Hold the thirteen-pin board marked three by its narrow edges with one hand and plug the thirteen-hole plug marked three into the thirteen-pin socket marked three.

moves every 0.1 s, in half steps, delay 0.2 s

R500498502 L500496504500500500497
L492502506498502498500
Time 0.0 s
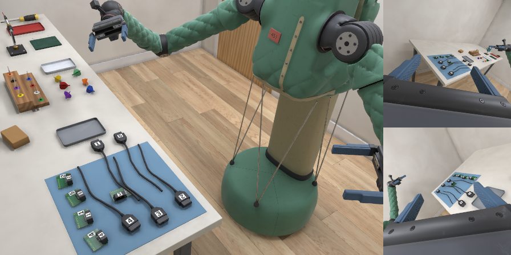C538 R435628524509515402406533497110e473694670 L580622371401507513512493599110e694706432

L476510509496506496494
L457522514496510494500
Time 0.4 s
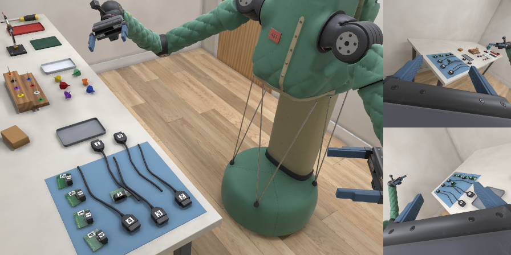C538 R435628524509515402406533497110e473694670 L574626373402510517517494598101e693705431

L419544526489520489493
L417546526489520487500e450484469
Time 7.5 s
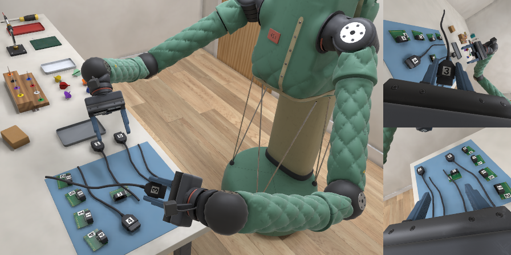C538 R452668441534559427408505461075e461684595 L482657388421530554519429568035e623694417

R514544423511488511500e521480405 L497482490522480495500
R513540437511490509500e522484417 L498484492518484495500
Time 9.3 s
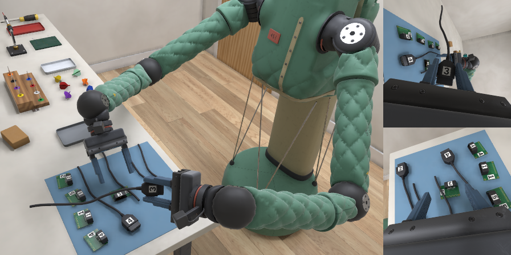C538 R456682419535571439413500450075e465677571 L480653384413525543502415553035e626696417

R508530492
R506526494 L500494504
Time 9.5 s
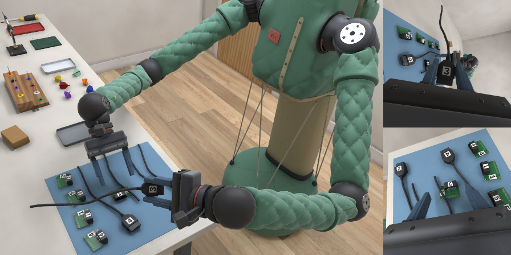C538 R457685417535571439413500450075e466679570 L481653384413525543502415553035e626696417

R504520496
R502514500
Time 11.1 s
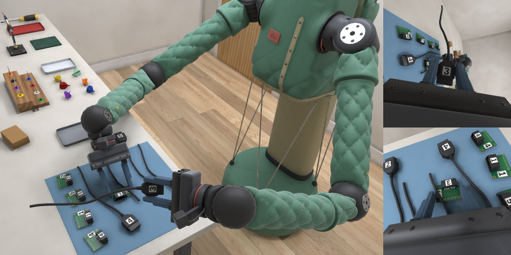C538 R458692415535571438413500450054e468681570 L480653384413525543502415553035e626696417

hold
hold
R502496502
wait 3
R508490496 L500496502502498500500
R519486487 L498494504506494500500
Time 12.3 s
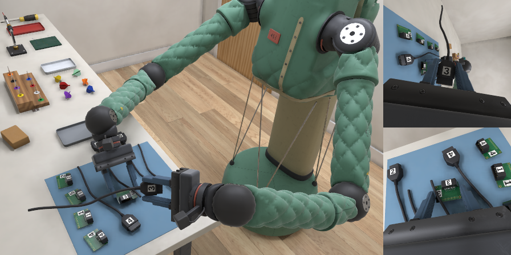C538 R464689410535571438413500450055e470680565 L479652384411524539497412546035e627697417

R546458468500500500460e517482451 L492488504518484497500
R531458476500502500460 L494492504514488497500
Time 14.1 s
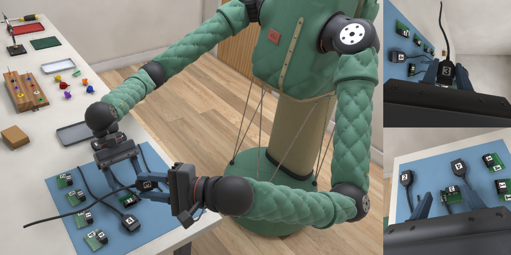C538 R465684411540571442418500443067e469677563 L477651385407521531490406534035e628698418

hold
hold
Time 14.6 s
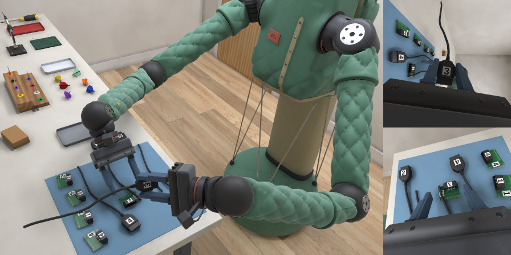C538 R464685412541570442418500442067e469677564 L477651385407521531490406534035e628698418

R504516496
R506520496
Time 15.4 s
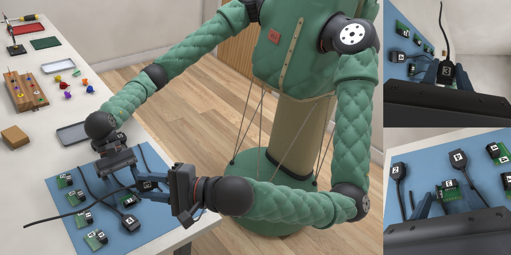C538 R465692410541571442418500442067e471680563 L477651385407521531490406534035e628698418

R500498504500500500460
R500498504500500500460
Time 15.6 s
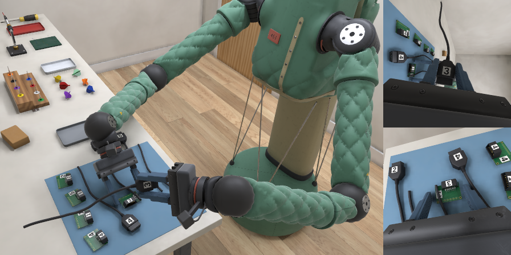C538 R465692410541570442418500442067e471680563 L477651385407521531490406534035e628698418

R500498502500500500460
R500498502500500500490
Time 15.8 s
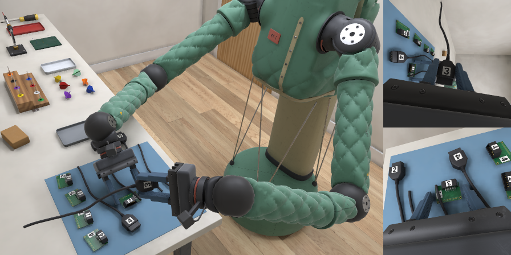C538 R465692410541570442418500442054e471680563 L477651385407521531490406534035e628698418

R500498502500500500490
R500498502500500500490
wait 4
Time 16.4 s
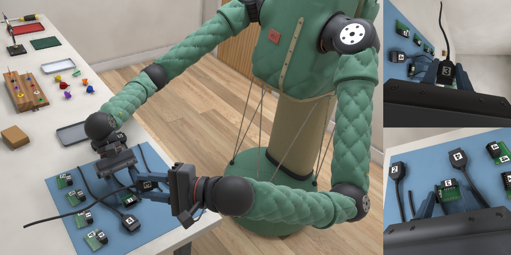C538 R465692410541570442418500442054e471680563 L477651385407521531490406534035e628698418

R506490498
R512482493
R519472487
R527466483
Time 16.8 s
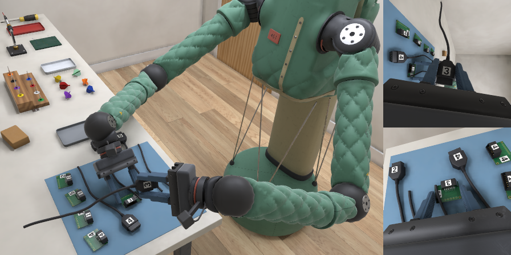C538 R466692409541570442418500442054e471679562 L477651385407521531490406534035e628698418

R533464478e518488461
R533464476
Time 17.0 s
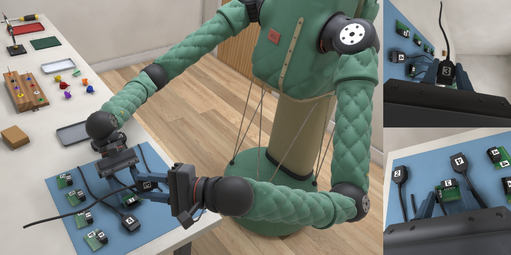C538 R469688407541571442418500442054e471677560 L477651385407521531490406534035e628698418

R527458481
R521450487
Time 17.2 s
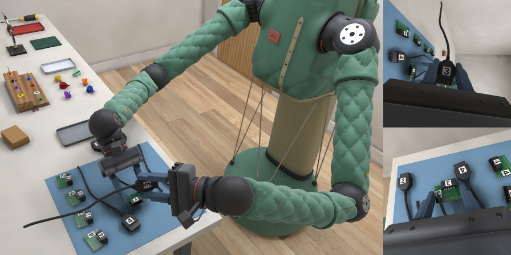C538 R472685404541570442418500442054e473676557 L477651385407521531490406534035e628698418

R514440495504508492500
R504438502507516484500
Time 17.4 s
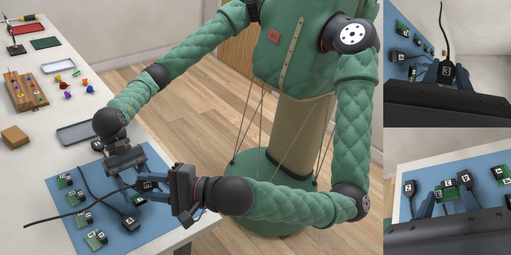C538 R475681402541571442418500442054e473674555 L477651385407521531490406534035e628698418

R498442504509520479500
R498456506511520477500
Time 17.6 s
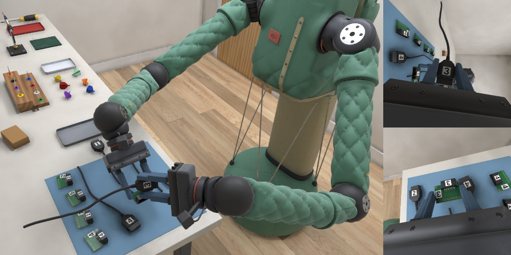C538 R476673402542570442415507448054e472671554 L477651385407521531490406534035e628698418

R500464508511522477500
R499466510511522477500
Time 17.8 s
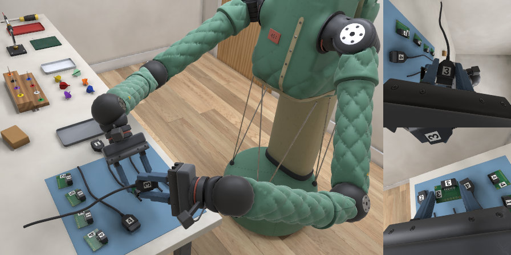C538 R475668402543569441412516455054e472670553 L477651385407521531490406534035e628698418

R497466510511522477500
R497466510513522475500e507498488
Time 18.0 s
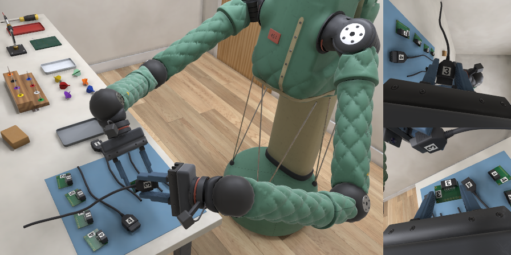C538 R475666402543568441411523461054e471669554 L477651385407521531490406534035e628698418

R499466510513522475500e509502489
R499466510511524477500
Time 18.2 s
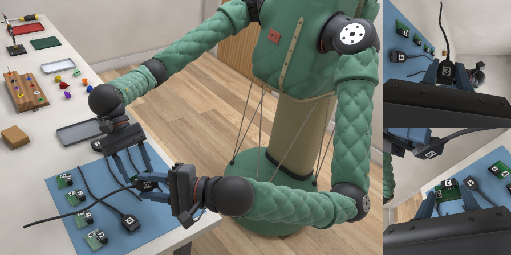C538 R475661404545566440411536473054e471669554 L477651385407521531490406534035e628698418

R497466510511524477500 L500494504504496500500
R497464512511522475500 L496490506508492500500
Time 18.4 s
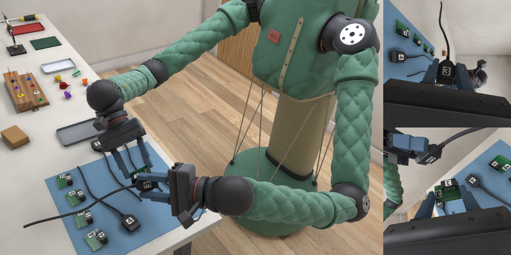C538 R475659404545565439412543480054e471669554 L477651385407521531490406534035e628698418

R497464512511522475500 L494488508514486497500
R499464510511522477500 L492486508520480497500
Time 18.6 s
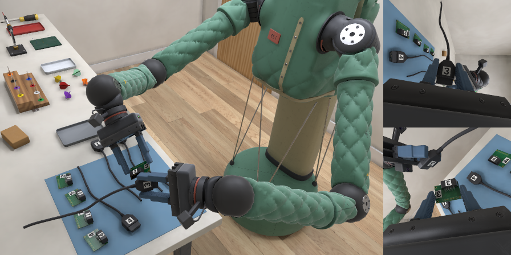C538 R474655405545564438415551490054e470669554 L477651385407521530489406532035e628699419

R499464510511522477500 L490484509522478497500
R499462510511522477500 L490484509522478497500
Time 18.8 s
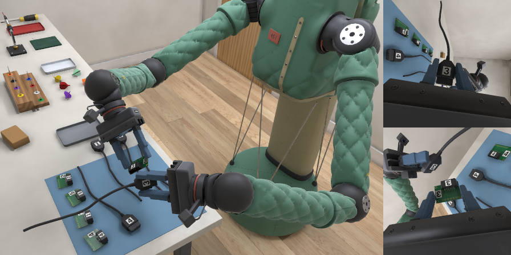C538 R474652406546562437419559500054e470668555 L476650386405520525486404525035e629699419

R497462510511524475500 L490484509522478497500
R497464510511524475500 L490484509522478499500
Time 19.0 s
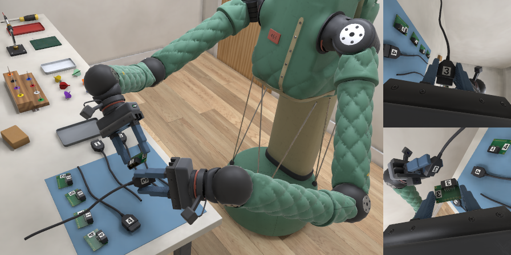C538 R473648407546561436425565509054e469668555 L475648386404519519483403515035e629700419

R497464510513522475500 L490484509524476497500
R497462510511522477500 L490484509524476497500
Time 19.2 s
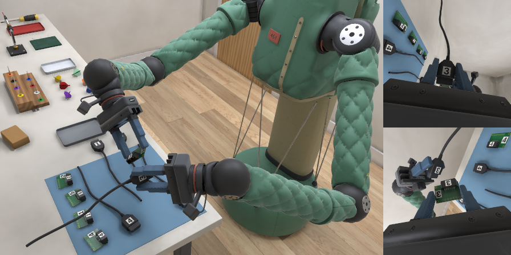C538 R473645408545560434433572519054e469667556 L474647387403519512481402505035e628701420

R497462510511522477500 L492484508524478497500
R497464512511522477500e505498490 L493484510524478497500
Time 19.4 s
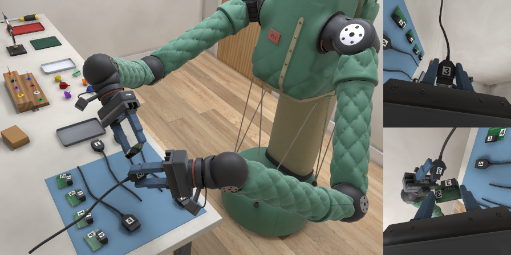C538 R472641408545559433442576528054e468666556 L473646387402520505480402494035e627701421

R497462510511522477500 L491484511524476497500
R497464510511524475500 L491486511522476497500
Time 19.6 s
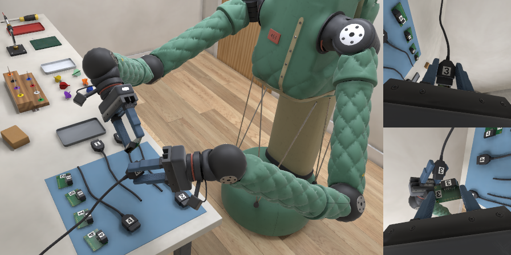C538 R472636410544558431454580538054e468666556 L472644388402521497480404481035e625703422

R497464510511524475500 L491486511522478495500
R497466510513522477500 L491484513524478495500
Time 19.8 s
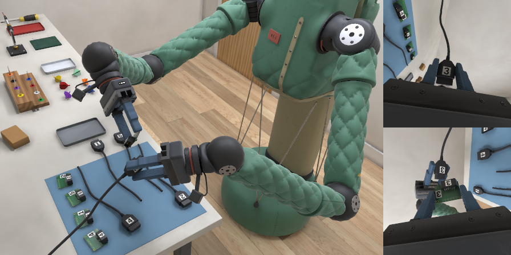C538 R472633410543557430462582543054e468665556 L471643389403522492481406473035e621704425

R497466510513522477500 L489484517524476497500
R497464510511522477500 L487480521524476497500
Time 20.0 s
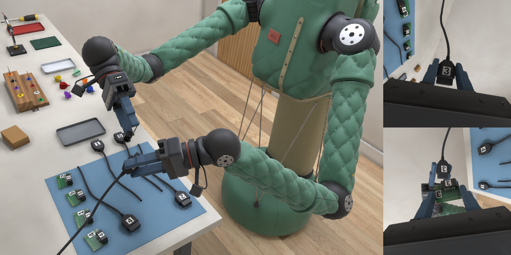C538 R471630411542556429474583550054e467664556 L470642390404525486482409463035e616705427

R497468510509522478500 L482474529520478497500
R497468510509520479500 L478468537520480497500
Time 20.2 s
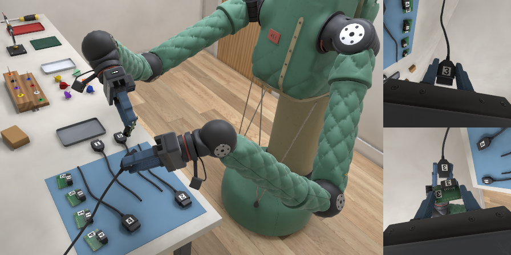C538 R471627412541556428486582556054e467663556 L468641391406528480484413453035e610707430

R497474510507516484500 L478470539516484497500
R498480508507512488500 L482470537512488497500
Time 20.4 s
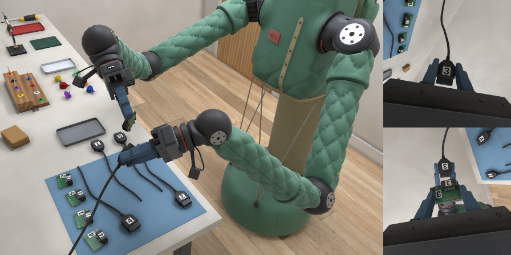C538 R470623412540555427498580560054e466662556 L466638395408530475488417445035e603707434

R500486506506508492500 L486478529508492498500
R500490504502506494500 L491486519504494500500
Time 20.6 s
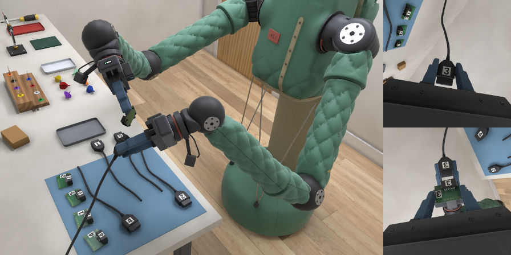C538 R470621413539555426506578562054e466661556 L464635399410533471490421440035e597706436

L497490510502498500500
hold
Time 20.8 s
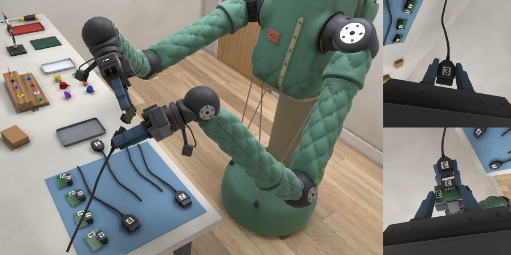C538 R470620413538556426510577563054e466661556 L462633401411534470491423437035e595705437

hold
hold
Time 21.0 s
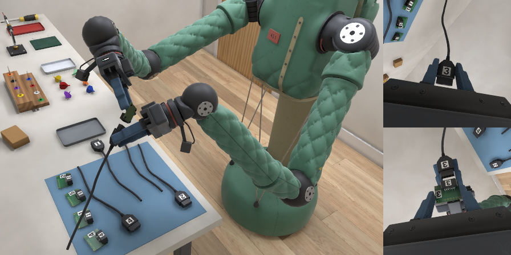C538 R469620413538555426511577563054e466661556 L462633402411535470492423437035e594705437

hold
L500492508500498500500
L503488512
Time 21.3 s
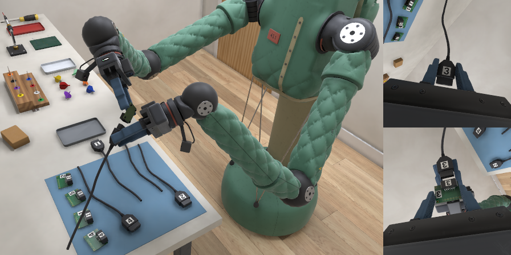C538 R469620413538555426511577563054e466661557 L462633402411535470491423437035e594705437

L503488512500498498500
R500494504 L502492508
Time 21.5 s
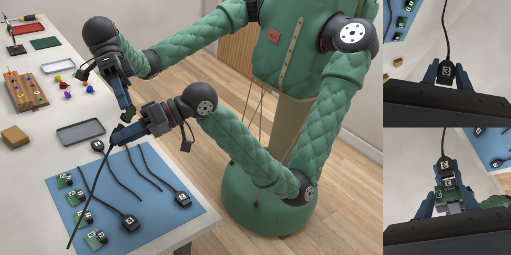C538 R469620413538555426511577563054e466661556 L462632402412535469492423437035e593705437

hold
hold
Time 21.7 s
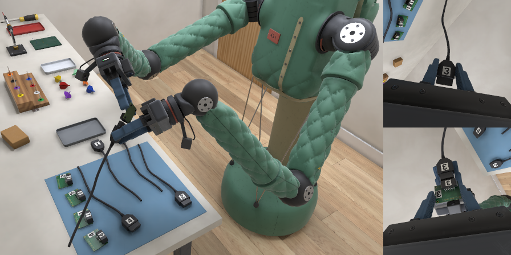C538 R470620413538555426511577563054e466661556 L462631403412536468492423436035e593704437

hold
L502494506
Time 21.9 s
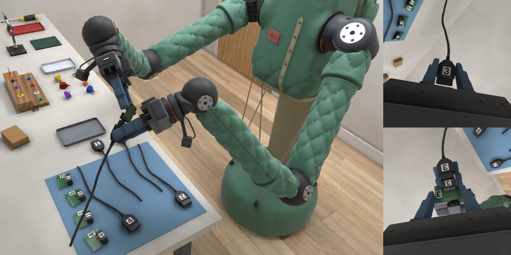C538 R469620413538555426511577563054e466661556 L462631403412536468492423436035e593704437

L502492508498500502500
L502492508
L505492510
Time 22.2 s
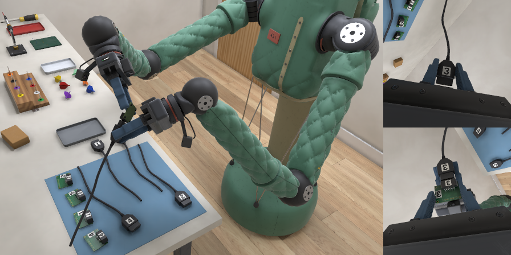C538 R469620413538555426511577563054e466661556 L463631403412535468492423437035e593705437

L507490510
L507486512
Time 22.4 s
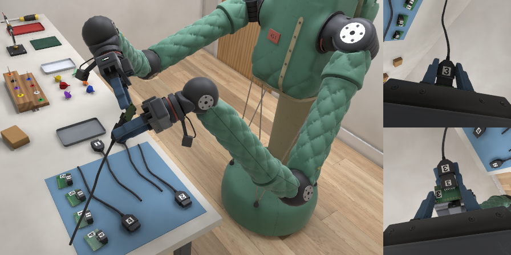C538 R469620414538555426511577563054e466661556 L463631404412535468492423437035e593705438

L511484515
L515482517
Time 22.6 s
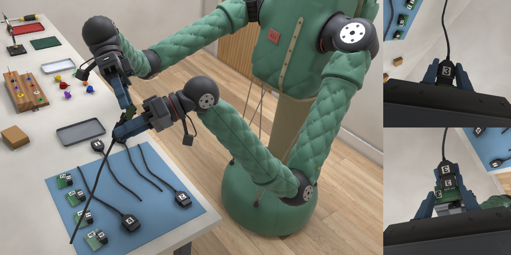C538 R470620414539555426511577563054e466661556 L463630404412535468492423437035e593705437

L515482517
L517482517
